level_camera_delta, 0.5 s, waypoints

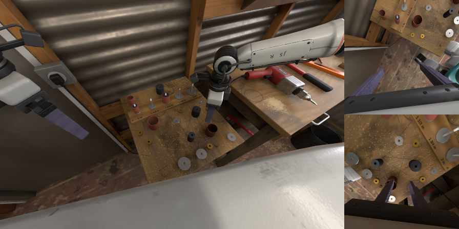R 172 436 306, 8 100 -3, 34 0 94, 53. L -307 286 169, 0 100 0, 88 0 -47, 128. Base. Head -12 55. Camera 1276, 0 82 57, 100 0 0

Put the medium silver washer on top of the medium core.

R613511424497506494500 L500500500500500500500 E499500
